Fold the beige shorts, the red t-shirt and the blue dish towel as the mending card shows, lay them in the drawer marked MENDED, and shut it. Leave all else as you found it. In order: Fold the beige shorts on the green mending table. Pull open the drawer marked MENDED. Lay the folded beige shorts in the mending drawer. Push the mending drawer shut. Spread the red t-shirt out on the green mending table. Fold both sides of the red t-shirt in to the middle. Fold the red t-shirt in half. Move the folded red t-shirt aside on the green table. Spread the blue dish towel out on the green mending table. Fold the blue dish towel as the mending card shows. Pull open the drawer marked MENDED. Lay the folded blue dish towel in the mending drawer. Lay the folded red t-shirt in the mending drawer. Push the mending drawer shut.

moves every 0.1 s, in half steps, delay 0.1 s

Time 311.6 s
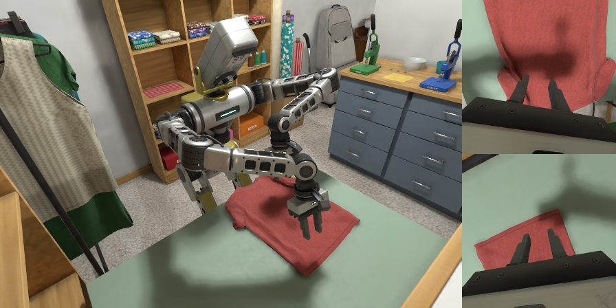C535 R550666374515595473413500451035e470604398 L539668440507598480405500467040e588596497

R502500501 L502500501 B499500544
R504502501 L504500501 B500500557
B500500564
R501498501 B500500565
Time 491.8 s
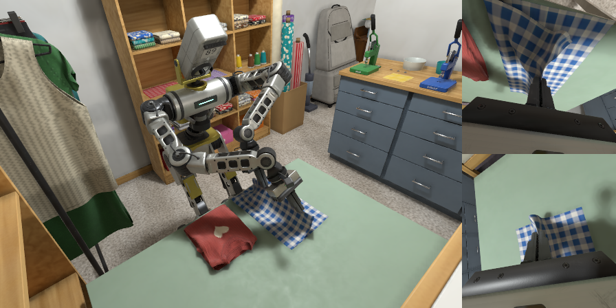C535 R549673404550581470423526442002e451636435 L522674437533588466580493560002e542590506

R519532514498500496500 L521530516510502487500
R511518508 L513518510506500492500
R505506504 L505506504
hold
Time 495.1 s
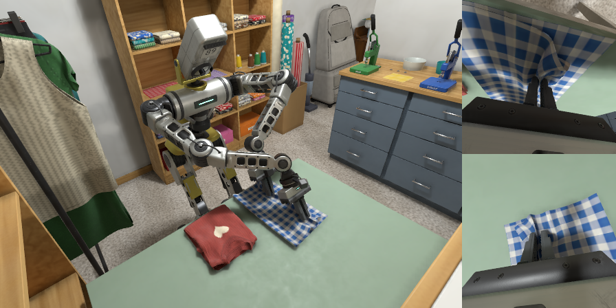C535 R555689409534582454420500440012e465637447 L528689442526590465580500560012e549599508

R503500502500500500505 L503500502
R503500502500500500511 L505500504500500500511
R505500504 L505500504
R506500505500500500505 L505500504500500500516
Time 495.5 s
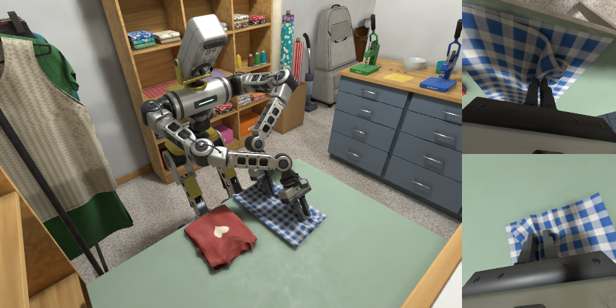C535 R555689409534582454420500440017e466637448 L529689442526590465580500560006e550599509

R506500505 L506500505
R506500505500500500506 L506500505500500500506
R506500505 L506500505
R508500506500500500505 L506500505500500500505
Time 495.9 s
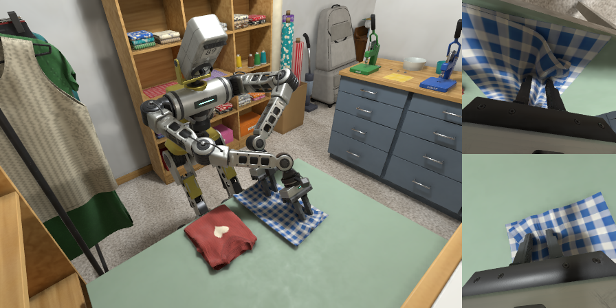C535 R557689410534582454420500440028e467637449 L530689443526590465580500560028e551598510

R508500506 L508500506
R508500506500500500506 L510500507500500500506
R510500507 L510500507
R510500507 L508500506
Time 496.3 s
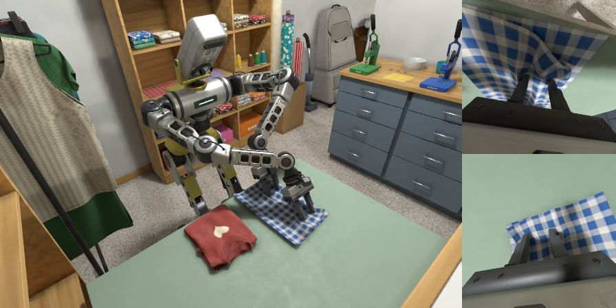C535 R559689412534582454420500440039e470636452 L532689445526590465580500560039e552598511

R506500505 L505500504
hold
hold
hold
R500486500 L500486500
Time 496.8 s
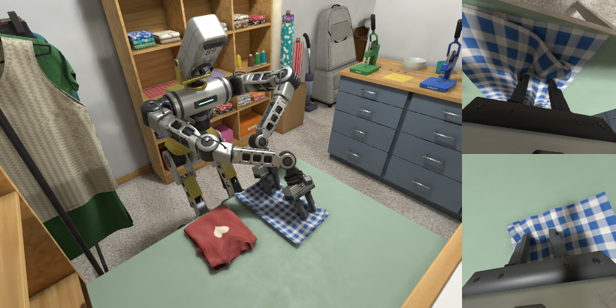C535 R560689412534582454420500440039e471636453 L532689445526590465580500560039e553598512

R500472500 L499472502
R499468502 L498468503
R496472502500498500503 L498474503500498503503
R492476501493486502500 L499478504496490509500
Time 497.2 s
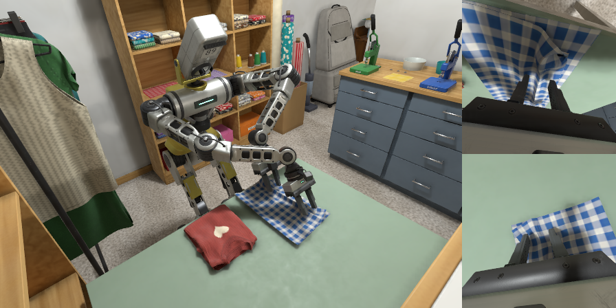C535 R559683413535582454420500439042e469634451 L532684446526590465579501561042e553594514

R484480501486474505500 L498484509491480516500
R472484501484470508500 L498486513487476520500
R459486502484468508505 L497488518488474523505
R449486502485468506500e428514446 L496488522488474523500
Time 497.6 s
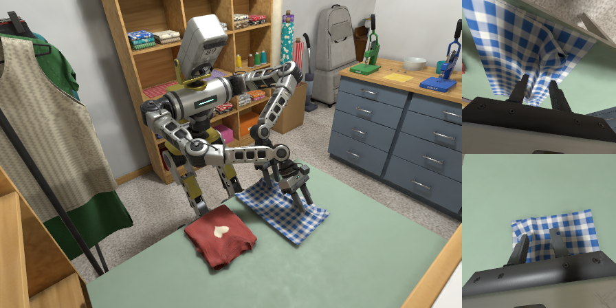C535 R555679413540579453432491427047e463634443 L532681448521590462570514571047e556594518

R442486501485468506503e426510449 L496488525487476520500
R436486505484468508500 L497490528487476520500
R434488508484468508500 L497492528486476522505
R436490509485468506500 L495494526488476523500
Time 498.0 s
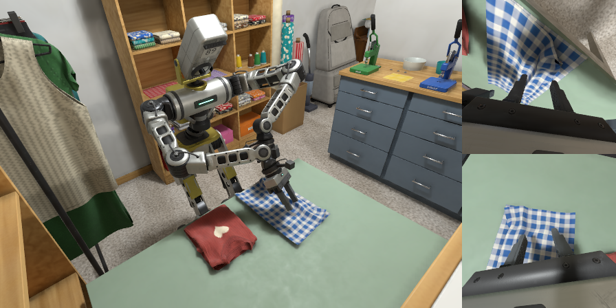C535 R542676414547576454452478415050e447636432 L531678453514589457552531580052e562594526

R436492512485468506505 L494496525489474522503
R441496516484468508500 L493498522489474522500
R446498519484468508500 L494498521489476522500
R450498523484468508500 L494498518487476520500
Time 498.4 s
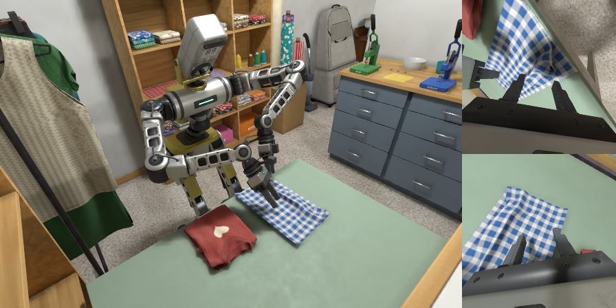C535 R527675417554573458478464409055e427635425 L530677459507586450527547584055e569599536

R454500525484468508505 L494500515487476520505
R454502528485468506500 L495502514488474523500
R453502530485468506503 L495502514488474523500
R450504533484468508500 L492502514487476520500
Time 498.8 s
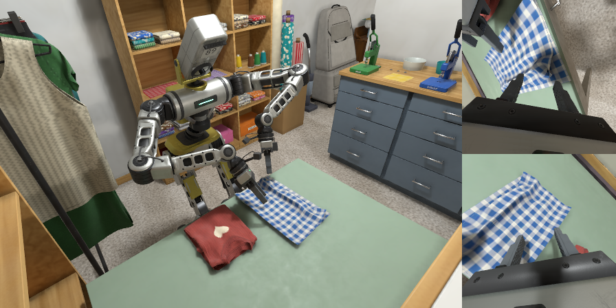C535 R518675422560571462498454411063e418633423 L529677462504583444506556583060e571604541

R450506537484468508500 L493502512487476520505
R450506540485468506500e447486500 L494502511487476520500
R449508542485468506504e450486503 L494502511488476523500
R450508543482468507500e452488504 L493504512488476523500
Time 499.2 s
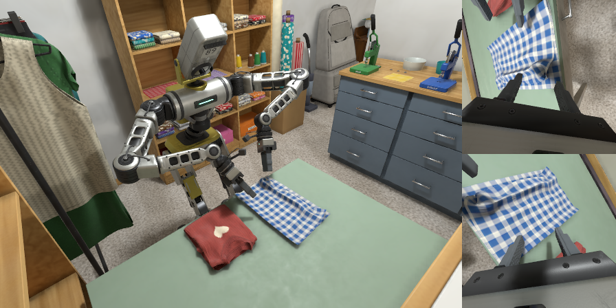C535 R506676431565570470524443421067e403630423 L527677465502577436479563575065e574612548

R450512547482468507503 L494506511487474520505
R450512550485468506500 L493506510487474520500
R454514548487470508500 L494506508487476520500
R472508531491482506500 L498504506493486512500
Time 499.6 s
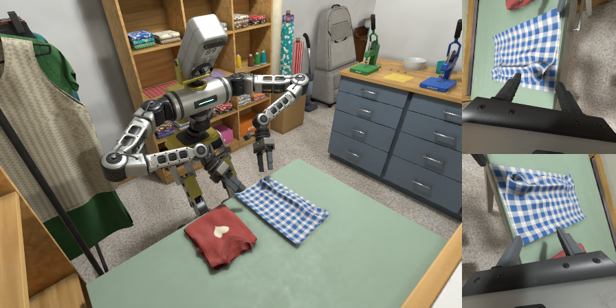C535 R495679442568570477544436436070e393629425 L526679467503571429456565563070e575621553

R492504511
R499502502500498500500
L500500500500500500500
hold
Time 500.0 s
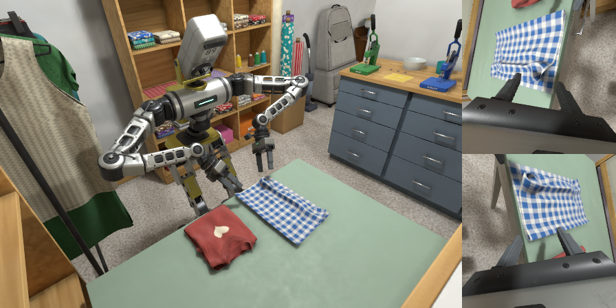C535 R494679443568570478546436439070e392630425 L526679467503570429454564561070e575621553

R501502498 L500502497500500500508
R500516500 L503510490
R499530504 L506518479500500500509e499502484
R499534504 L506522475e497502478
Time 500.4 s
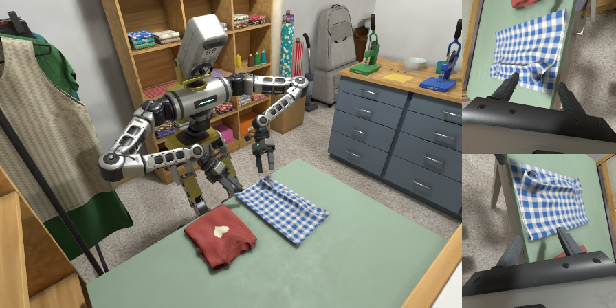C535 R494681443568570478546436439070e392630425 L526680466503570429454564561087e575622553

R498532503 L505522476500500500508
R498532503 L504524481
R499528502 L505524484500500500509
R499524502 L504524488
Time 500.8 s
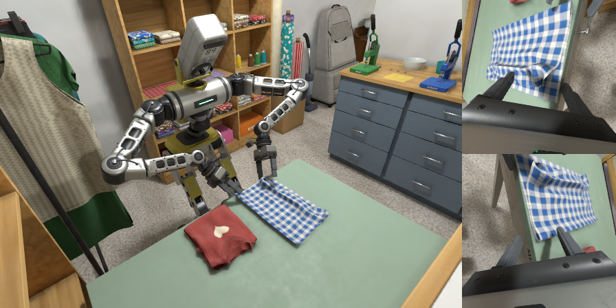C535 R494689444568570478546436439070e393635426 L527686460503570429454564561104e574624548

R499522502 L500524493
R500520500 L502528494
R500516500 L504534495
R500514500e506502499 L501534498
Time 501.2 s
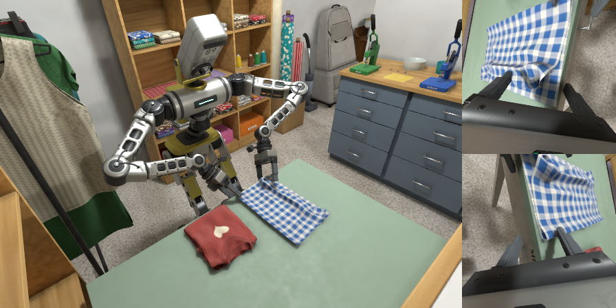C535 R494693444568570478546436439070e393637427 L528691460503571429454564562104e574626547

R500512500 L499528502
R501508498 L499524502
R500508500 L498516503500500500496
L498508503
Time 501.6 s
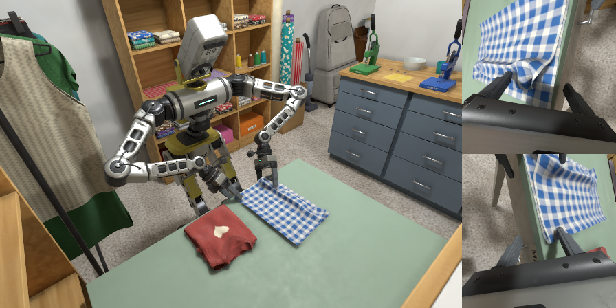C535 R494695444568570478546436439070e393638427 L528696460503570429454564561103e573631547

L498502503500500500497
L498500506
L498500509500500500496e500510513
L497500510e498518516
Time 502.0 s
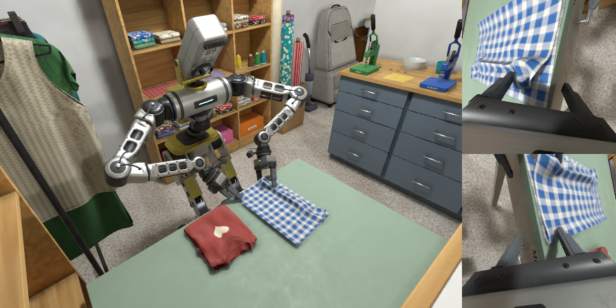C535 R494695444568570478546436439070e393638427 L527697461503570429454564561093e573632547

L496500512500500500496e498520519
L496498512e499524524
L496498515500500500496e498526529
L497498518e497526530
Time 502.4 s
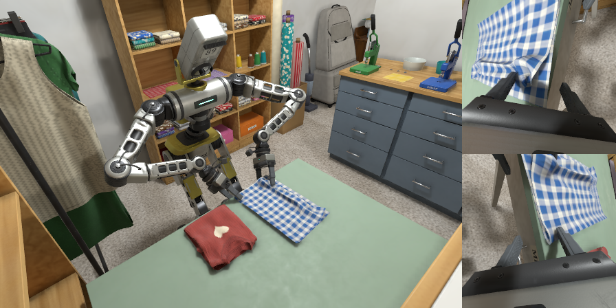C535 R494695444568570478546436439070e393638427 L526697463503570429454564561086e573636551

L497498518500500500496e494528531
L496498519e492530534
L494498521500500500497e491532536
L496496522e488534539
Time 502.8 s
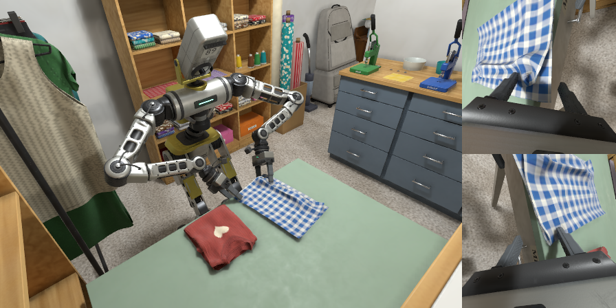C535 R494695444568570478546436439070e393638427 L525696468503570429454564561079e571644560

L497496520e488530536
L498496513e493516522
L499498504e498506509
hold
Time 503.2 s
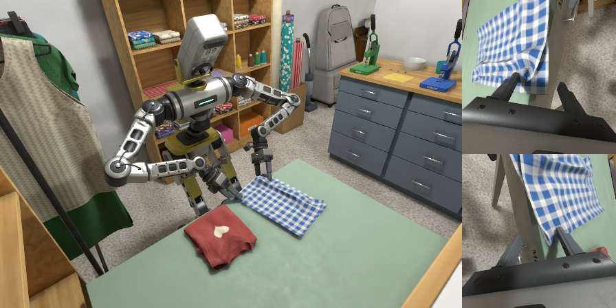C535 R494695444568570478546436439070e393638427 L525695471503570429454564561079e569648565

hold
L500502500
Le496508505
R499502502502500501500 L500502500
R496502505503500502500 L500502500
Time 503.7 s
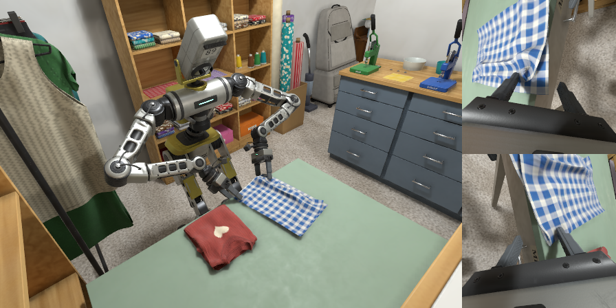C535 R494695444568570478546436439070e393638427 L525696471503570429454564561079e569649565

R493500510503500502500
R490500513503500502497
R490500513503500502500
R489500514505500504500
